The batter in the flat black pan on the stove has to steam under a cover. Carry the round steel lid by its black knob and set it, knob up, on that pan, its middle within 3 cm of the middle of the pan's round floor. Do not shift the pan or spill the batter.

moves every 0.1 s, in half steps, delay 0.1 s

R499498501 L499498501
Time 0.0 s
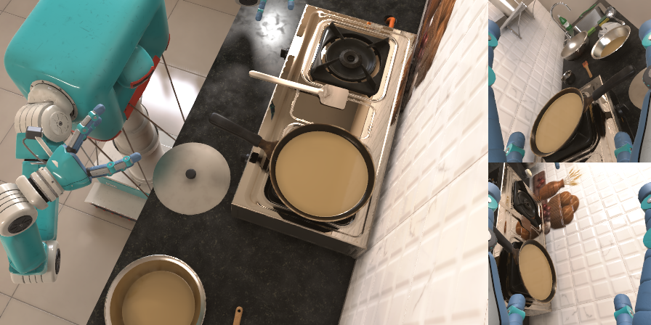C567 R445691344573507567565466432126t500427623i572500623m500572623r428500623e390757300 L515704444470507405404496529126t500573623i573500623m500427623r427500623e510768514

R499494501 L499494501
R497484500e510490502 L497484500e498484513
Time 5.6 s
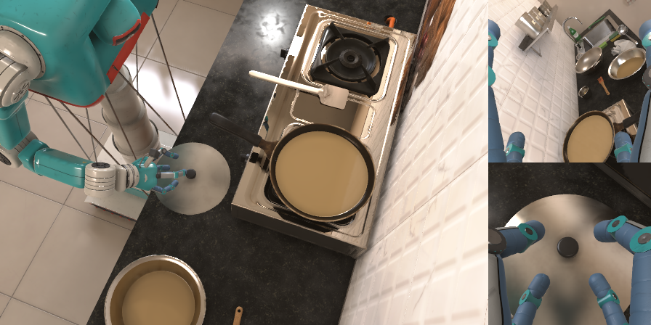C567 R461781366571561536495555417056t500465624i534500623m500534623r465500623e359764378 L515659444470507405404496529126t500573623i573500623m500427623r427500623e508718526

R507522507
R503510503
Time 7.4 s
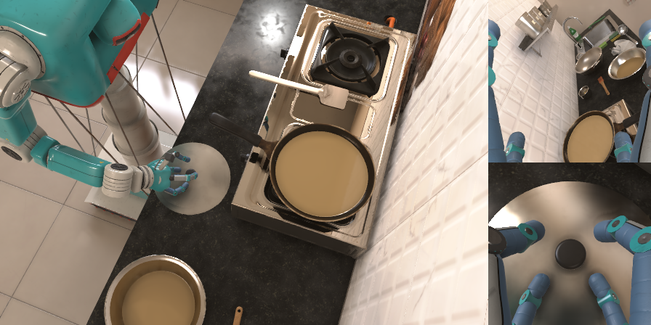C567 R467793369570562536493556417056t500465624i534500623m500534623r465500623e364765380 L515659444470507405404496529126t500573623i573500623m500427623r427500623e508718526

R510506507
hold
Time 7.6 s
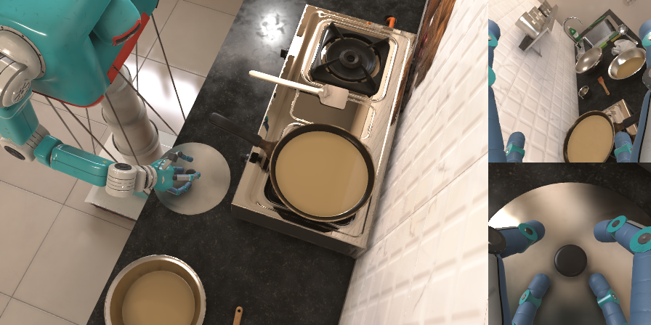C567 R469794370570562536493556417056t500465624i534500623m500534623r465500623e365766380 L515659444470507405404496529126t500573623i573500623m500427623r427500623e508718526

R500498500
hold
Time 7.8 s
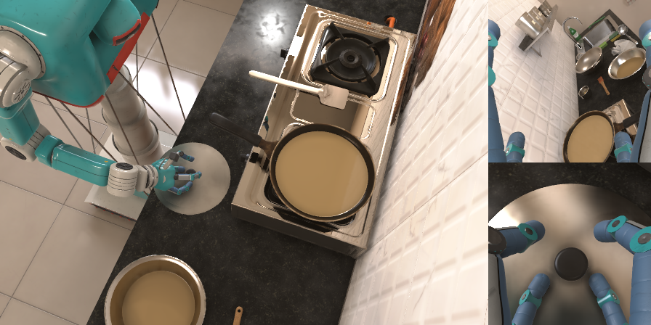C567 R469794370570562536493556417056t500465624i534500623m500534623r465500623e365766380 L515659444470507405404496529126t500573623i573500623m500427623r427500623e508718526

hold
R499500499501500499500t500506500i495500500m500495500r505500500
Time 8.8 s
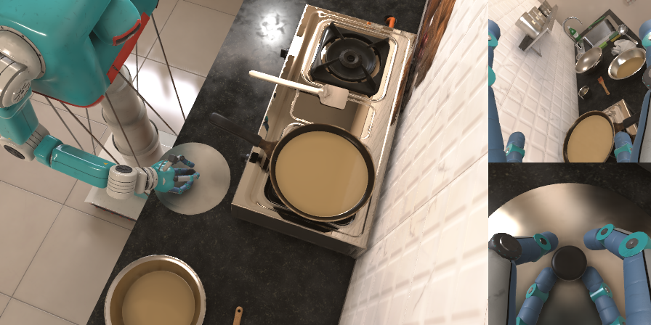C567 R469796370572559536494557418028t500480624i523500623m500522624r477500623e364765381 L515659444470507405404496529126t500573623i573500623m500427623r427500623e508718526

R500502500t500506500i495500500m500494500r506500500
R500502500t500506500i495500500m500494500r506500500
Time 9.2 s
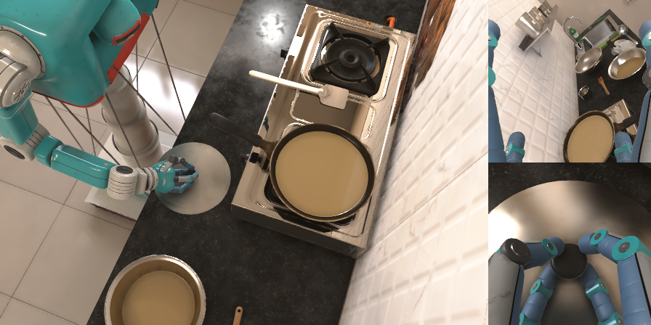C567 R469796370572559536494557418020t500485625i518500623m500518624r481500624e364765381 L515659444470507405404496529126t500573623i573500623m500427623r427500623e508718526

Ri494500500r500500499
Ri494500500
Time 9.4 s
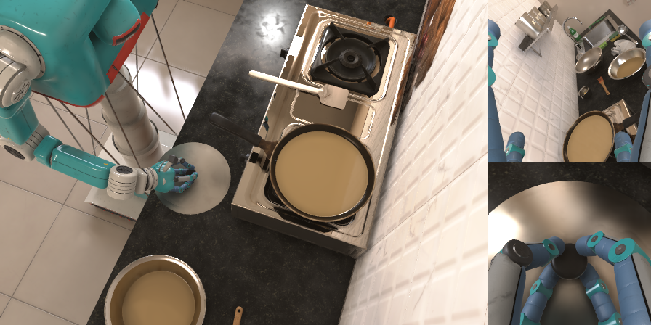C567 R469796370572559536494557418021t500484624i516500624m500519624r480500624e364765381 L515659444470507405404496529126t500573623i573500623m500427623r427500623e508718526

Rt500509497i493500496m500490496r510500496
Rt500518491i481500487m500477488r523500488
Rt500525485i470500477m500467478r533500478
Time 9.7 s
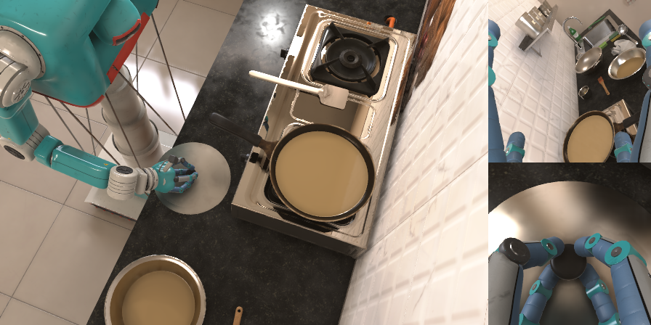C567 R469796370572559536494557418018t500486624i514500623m500518623r481500623e365765381 L515659444470507405404496529126t500573623i573500623m500427623r427500623e508718526

Rt500525483i470500477m500466475r534500476
Rt500522485i472500479m500465475
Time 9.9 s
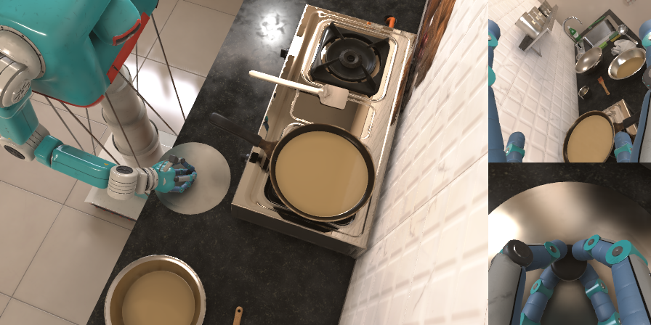C567 R469796370573559536494557418014t500490622i512500622m500517623r482500623e365765381 L515659444470507405404496529126t500573623i573500623m500427623r427500623e508718526

Rm500465474r535500475
Rt500520487
hold
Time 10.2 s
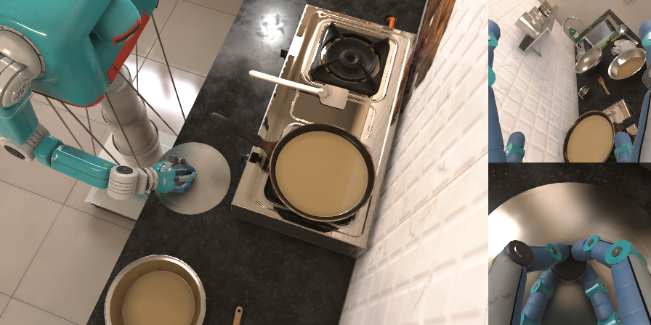C567 R469796370573558536494558418014t500490622i512500622m500517623r482500623e365765381 L515659444470507405404496529126t500573623i573500623m500427623r427500623e508718526

hold
R496490499500500497500
R494474497503500494500
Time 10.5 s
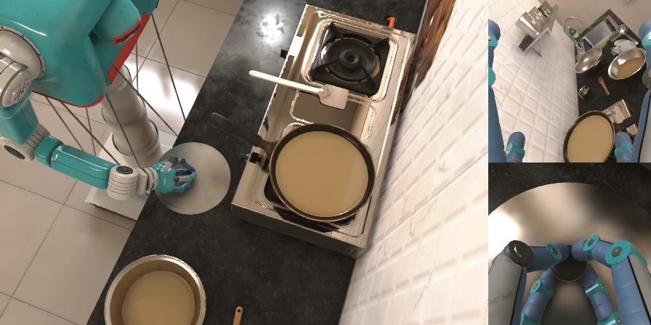C567 R469796370573558536495558419013t500490622i512500622m500517623r482500623e364765381 L515659444470507405404496529126t500573623i573500623m500427623r427500623e508718526

R492450491504500490500e490496501
R486430486504502490500t500515492i479501486m499473483r528501483
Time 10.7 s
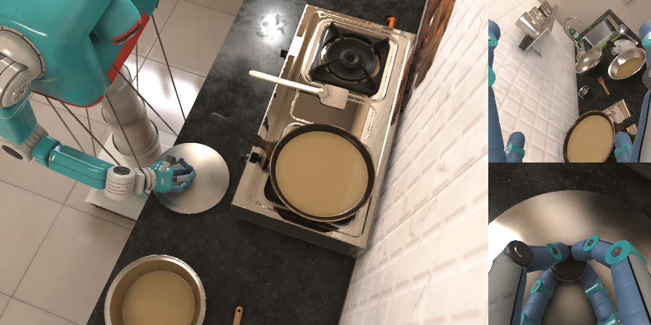C567 R468791369575554537497559420013t500490622i512500622m500516623r482500623e363765381 L515659444470507405404496529126t500573623i573500623m500427623r427500623e508718526

R476416476503502492500t500514492i480501487m499474484r526501484
R471408464501502496500t500516490i477501484m498471481r529501481
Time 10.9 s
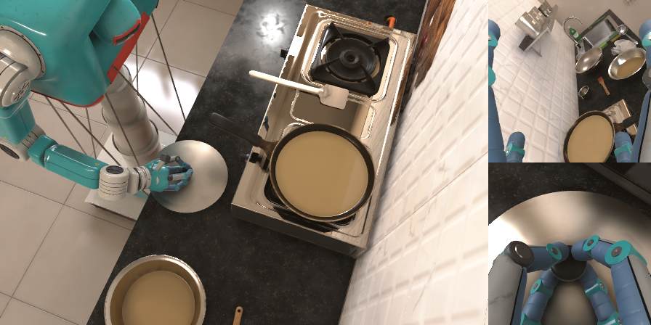C567 R466782367577552537498561420013t500490622i512500622m500516623r482500623e361764379 L515659444470506405404496529126t500573623i573500623m500427623r427500623e508718526

R477404456501502499500t499518488i474501481m498469478r532501477e498500463
R489404452501504499500t499520486i472501478m498466474r535501474
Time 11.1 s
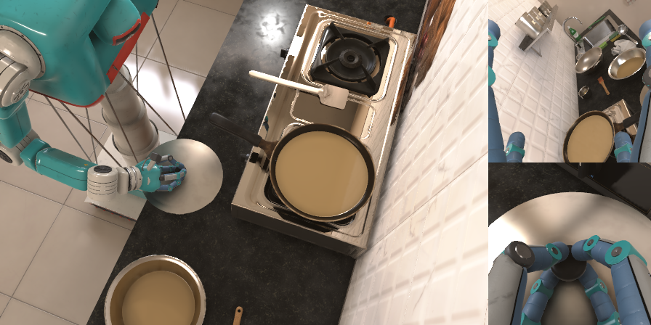C567 R463772362578551537498561421013t500490622i512500622m500516623r482500623e360764375 L515659444470507405404496529126t500573623i573500623m500427623r427500623e508718526

R509408452i472501479m498466475r535501475
R529410452499504499500t499520487i472501479m498467476r534501475
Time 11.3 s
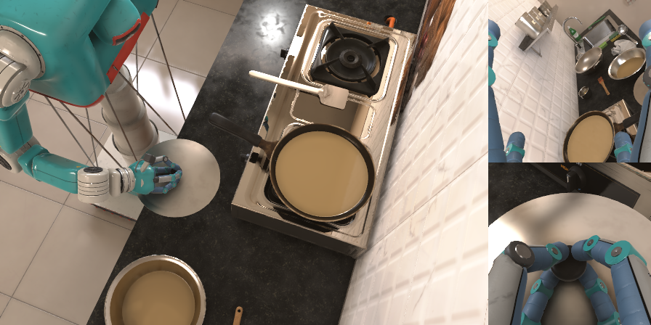C567 R464762357578551536497561421013t500490622i512500622m500516623r482500623e363765368 L515659444470506405404496529126t500573623i573500623m500427623r427500623e508718526

R547418454499506499500t499520487i472502479m498467476r534502475e577506430
R561424460500506500500t499520487i472502479m498467476r534502475e593502435
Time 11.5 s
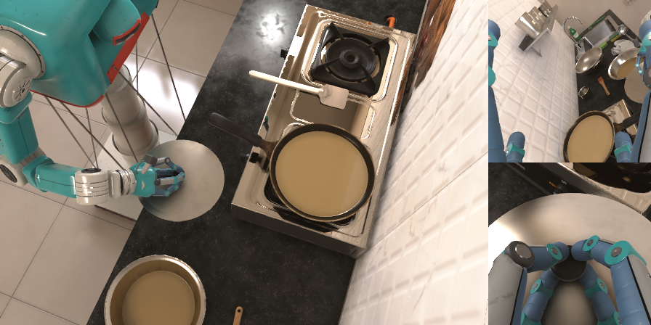C567 R469753351579551534495561421013t500490622i512500622m500516623r482500623e372765360 L515659444470507405404496529126t500573623i573500623m500427623r427500623e508718526

R575434469500506500500t499520487i472502478m498467476r534502475e600494439
R582442476500506500500t499520487i472502478m498467476r534502475e601488449
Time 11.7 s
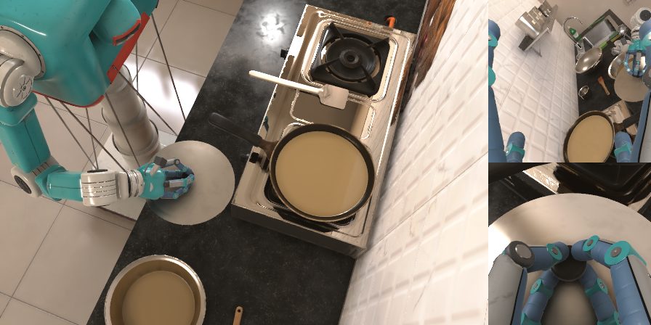C567 R477746348580551532493561421013t500490622i511500622m500516623r482500623e383764353 L515659444471507405404496529126t500573623i573500623m500427623r427500623e508718526

R589450486500506500500t499520487i472502478m498467476r534502475e601484460
R595456491500506500500t499520487i472502478m498467476r534502475e598480472
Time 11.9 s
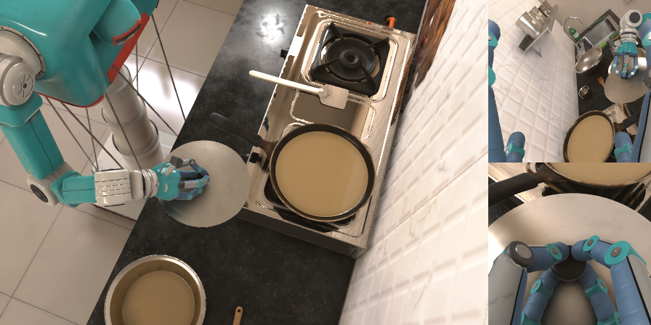C567 R487741346580551531492561421013t500490622i511500622m500516623r482500623e394763348 L515659444471507405404496529126t500573623i573500623m500427623r427500623e508718526

R598466500499506499500t499520487i472502478m497467476r534502475e592476486
R599474507t499519487i472502478m497467476r534502475e588476496
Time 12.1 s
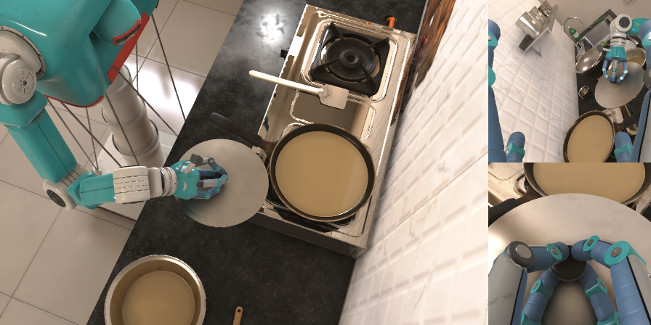C567 R498737345581551529490561421013t500490622i511500622m500516623r482500623e405760346 L515659444471507405404496529126t500573623i573500623m500427623r427500623e508718526

R599482513500504500500t499519487i472502478m497467475r534502474e582476504
R600486517501506499500t499519487i472502478m497467475r535502474e576474510
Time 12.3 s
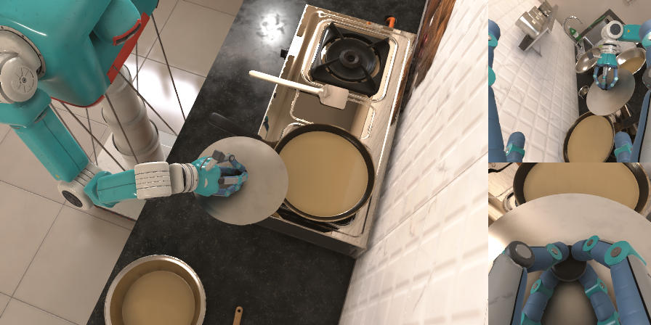C567 R509736347581551528489561421013t500490622i511500622m500516623r482500623e414757346 L515659444471507405404496529126t500573623i573500623m500427623r427500623e508718526

R602494521499506499500t499519487i472502478m497467475r534502475e571472515
R599500524499506499500t499519487i472502478m497467475r534502475e569472519
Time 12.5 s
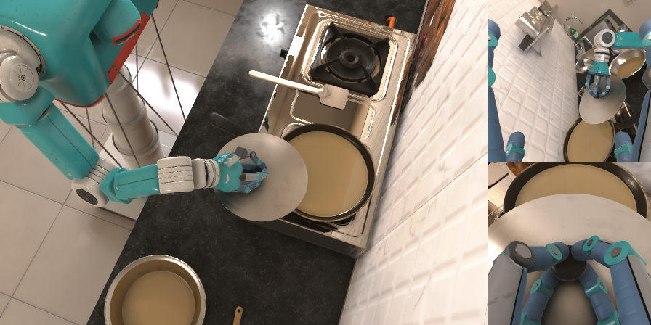C567 R520735349582551526487561422013t500490622i511500622m500516623r482500623e422754348 L515659444471507405404496529126t500573623i573500623m500427623r427500623e508718526

R597506525500506500500t499519487i472502478m497467475r534502475e565470524
R594512525500506500500t499519487i472502478m497467475r534502475e560468525
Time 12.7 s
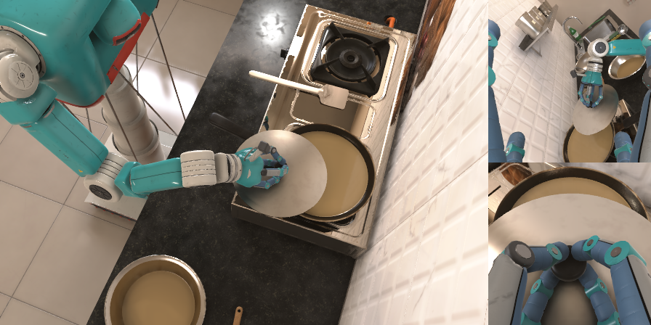C567 R532736351582551525486561422013t500490622i511500622m500516623r482500623e430750350 L515659444471507405404496529126t500573623i573500623m500427623r427500623e508718526

R593516527t499519487i472502478m497467475r534502475e556468526
R587522527499504499500t499519487i472503478m497467475r534502475
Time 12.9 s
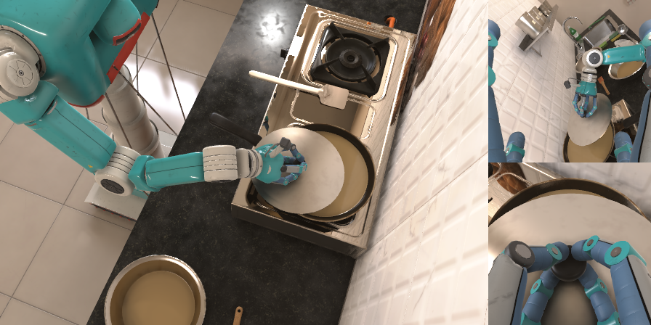C567 R542738354583551524485561422013t500490622i511500622m500516623r482500623e436747353 L515659444471507405404496529126t500573623i573500623m500427623r427500623e508718526

R569528522499504499500t499519488i472503479m497467476r534502475
R551530518t499519488i473503479m497467476r534503475
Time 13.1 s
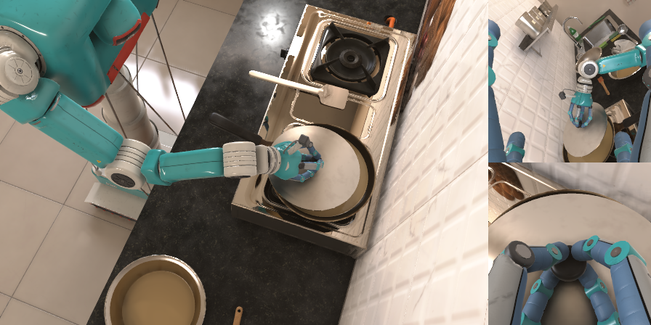C567 R551741357583551522484560422013t500490622i511500622m500516623r482500623e441743355 L515660444470507405404496529126t500573623i573500623m500427623r427500623e508718526

R528526509501502499500t499519488i473503479m497467476r534503475
R511520506t499519488i473503479m497467476r534503475
